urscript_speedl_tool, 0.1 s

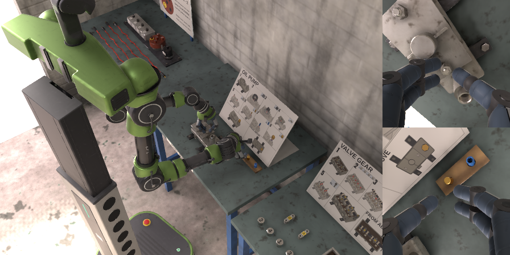R 121 1559 1228, 37 89 27, -3 30 -95, 19, tips 0 -19 146, 12 17 147, -12 17 147. L -41 1580 1388, -2 100 0, 99 2 -16, 14, tips 0 16 146, 12 -15 146, -12 -15 146. Base. Camera 2517, -6 75 66, 100 8 0

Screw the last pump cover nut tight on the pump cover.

speedl(in_tool([0.000, 0.000, 0.000, 0.00, 0.00, 0.00]), a=5) # right
rq_move(216) # right
set_thumb([0.000, 0.000, 0.000]) # right
set_index([0.000, 0.000, 0.000]) # right
set_middle([0.000, 0.000, 0.000]) # right
speedl(in_tool([0.002, -0.002, 0.042, 0.00, 0.00, -0.05]), a=5) # left
rq_move(227) # left
set_thumb([0.000, 0.000, 0.000]) # left
set_index([0.000, 0.000, 0.000]) # left
set_middle([0.000, 0.000, 0.000]) # left
set_base([0.000, 0.000, 0.00])
